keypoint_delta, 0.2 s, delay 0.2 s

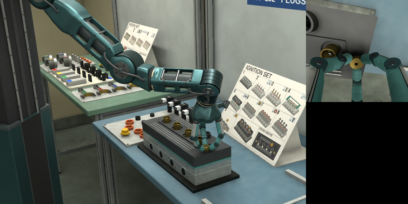R 138 592 1262, 0 100 -1, 11 -1 -99, 21, tips 0 -19 151, 15 9 151, -17 10 151. Base. Camera 715, -2 33 95, 100 6 0

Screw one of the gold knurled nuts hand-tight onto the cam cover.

R499500500524500478477501524t500510496i489493494m512493494 B500500500
